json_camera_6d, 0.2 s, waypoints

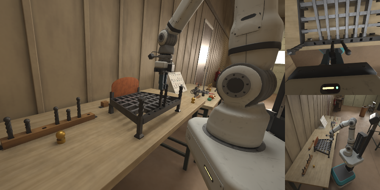R 98 -40 662, -7 97 24, 60 -15 79, 18. Base. Camera 329, 7 -96 -26
{"arm": {"position": [0.098, -0.040, 0.662], "rotation": [-0.796, -0.199, 0.571, 0.601, -0.149, 0.785], "gripper": 0.018}, "base": [0.000, 0.000, 0.000]}

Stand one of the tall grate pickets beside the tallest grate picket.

{"arm": {"position": [0.098, -0.039, 0.662], "rotation": [-0.796, -0.199, 0.571, 0.601, -0.149, 0.785], "gripper": 0.000}, "base": [0.000, 0.000, 0.000]}
